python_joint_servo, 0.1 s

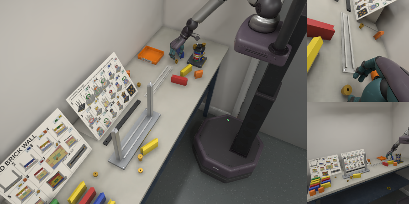R joints 47 97 41 80 -23 16 -86, 526 -13 61, 0 0 -100, 47 88 0, 36, tips 15 21 124, 24 72 125, 7 73 125, -10 40 66, -21 39 59. Torso joints 978. Base. Camera -59 1315 1258, 33 -56 -76, -86 -51 0
arm.servo_j([0.822, 1.687, 0.724, 1.403, -0.405, 0.287, -1.505])
arm.gripper.move(0.036)
arm.move_thumb(0.015, 0.021, 0.124)
arm.move_index(0.024, 0.072, 0.125)
arm.move_middle(0.007, 0.073, 0.125)
arm.move_ring(-0.010, 0.040, 0.066)
arm.move_little(-0.021, 0.039, 0.059)
torso.move(0.978)
base.move(0.000, 0.000, 0.000)

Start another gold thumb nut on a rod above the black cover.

arm.servo_j([0.820, 1.757, 0.728, 1.341, -0.421, 0.299, -1.541])
arm.move_ring(-0.010, 0.040, 0.065)
